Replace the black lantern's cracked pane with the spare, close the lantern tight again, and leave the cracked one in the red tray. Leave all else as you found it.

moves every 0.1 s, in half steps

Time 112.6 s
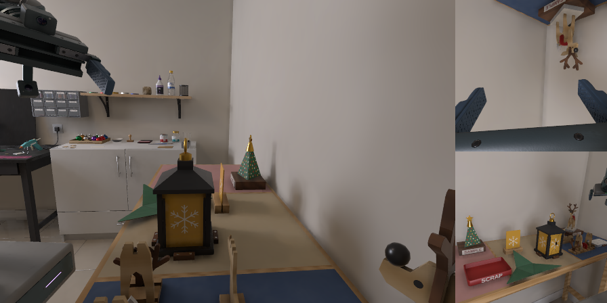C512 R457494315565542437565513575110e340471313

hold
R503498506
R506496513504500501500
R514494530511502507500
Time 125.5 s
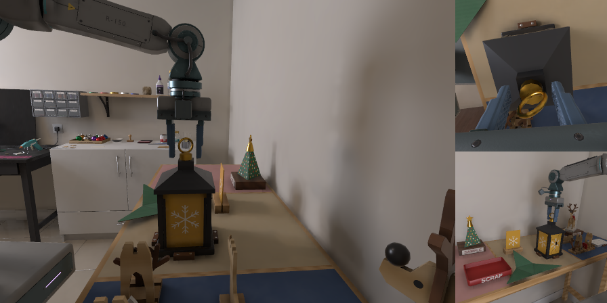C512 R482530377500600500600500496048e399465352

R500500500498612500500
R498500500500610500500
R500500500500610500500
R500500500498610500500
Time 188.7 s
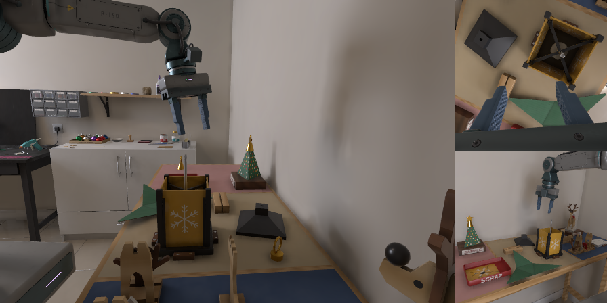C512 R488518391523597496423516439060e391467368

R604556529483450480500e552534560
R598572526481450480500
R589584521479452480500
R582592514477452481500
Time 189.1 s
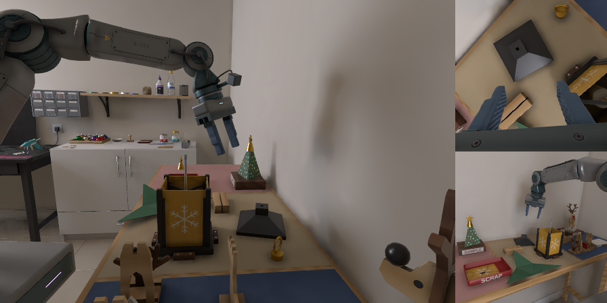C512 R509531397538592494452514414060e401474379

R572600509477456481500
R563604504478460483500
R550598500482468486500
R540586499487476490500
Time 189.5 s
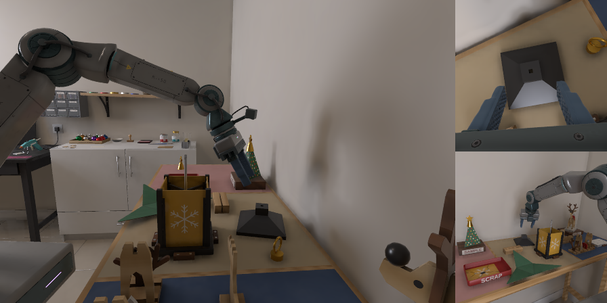C512 R521549399549587493477505403060e409480385

R526562499491486493500
R514540498496494497500
R504518499
hold
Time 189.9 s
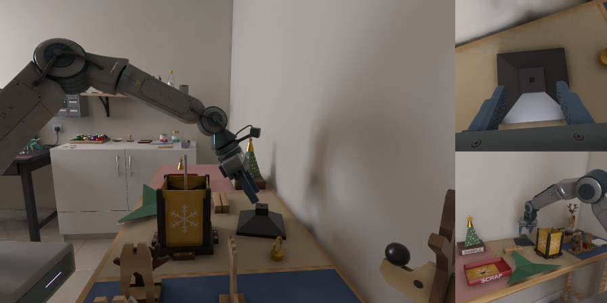C512 R526561399554584493486500401060e413483387

R500500498500500500500
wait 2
R502502500
R504508499
R508516499
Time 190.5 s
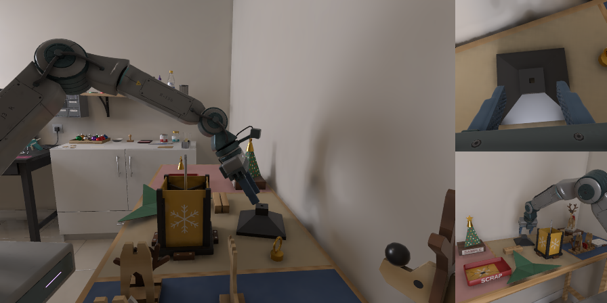C512 R527562398554584493486500401060e414484387

R512522497
R516526496
R518526498
R514522498
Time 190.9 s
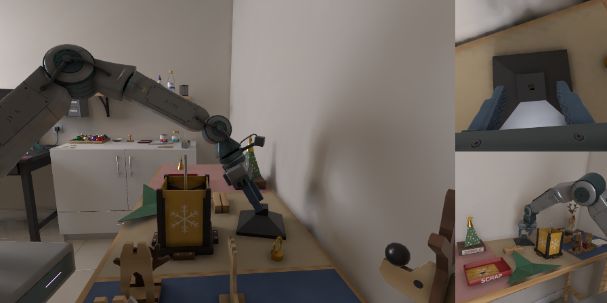C512 R530567398554584493486500401060e417486388

R510518499
R506510497
R504506498
R502502500
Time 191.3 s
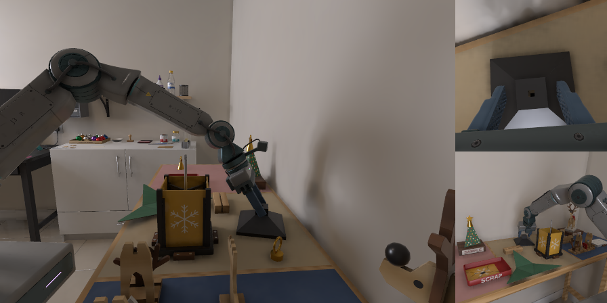C512 R532570398554584493486500401060e419488389

hold
hold
R498500500500500500460
R500500500500500500460
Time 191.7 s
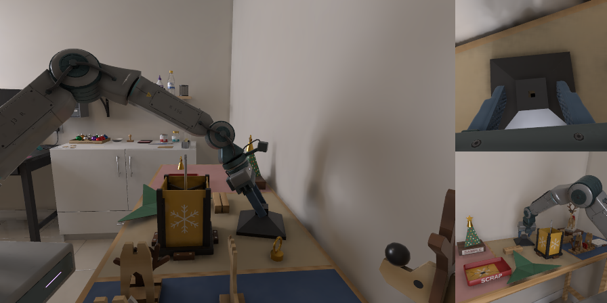C512 R532570398554584493486500401058e419488389

R500500500500500500460
R500500500500500500467
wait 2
R500494498
R500486498
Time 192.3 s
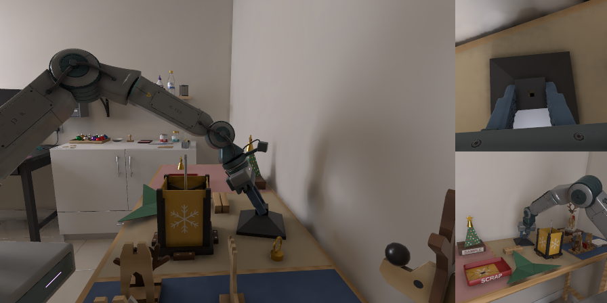C512 R532570398554584493486500401033e419488389

R498470498
R494452499500498500500e483484494
R490426497500496500500
R481408492500494500500
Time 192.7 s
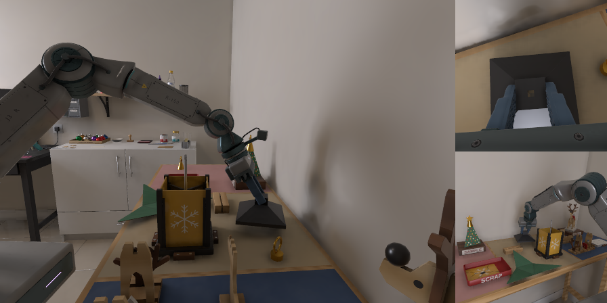C512 R530560397554584493488500401033e416484387

R472396487500492500500
R466394484500490502500
R460396483500490502500
R453398482500490500500
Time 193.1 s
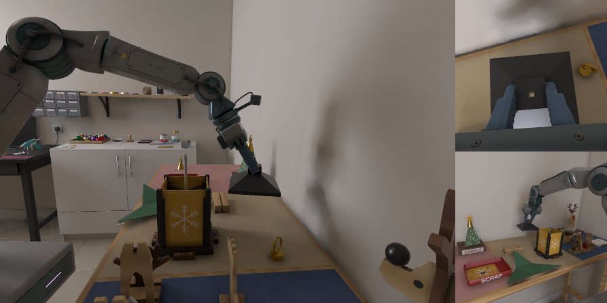C512 R523538394553585497494500400033e407475377

R445402479500490500500
R440406473500488500500
R432416470500488500500
R423424467500488500500
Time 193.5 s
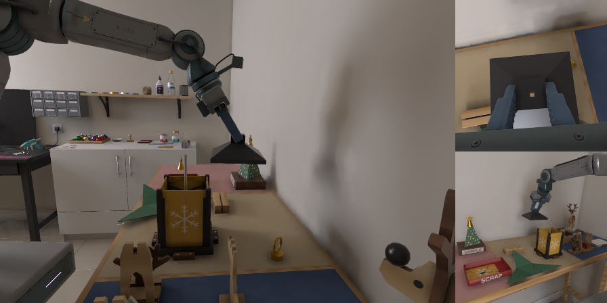C512 R511518389554584502503500400033e395466363

R415444464500490500500
R412464461500490500500
R415490462500492500500
R421510466500494500500
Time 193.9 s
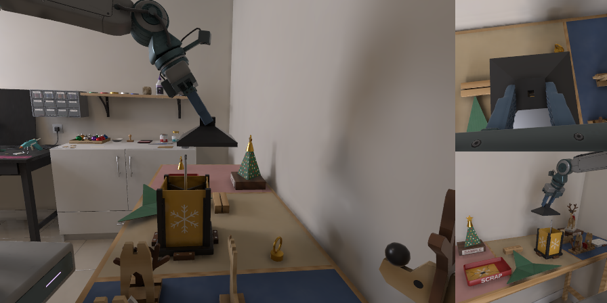C512 R493510381554584505510500401033e383461338

R440524475500496502500
R460530485
R481530494
R494526497
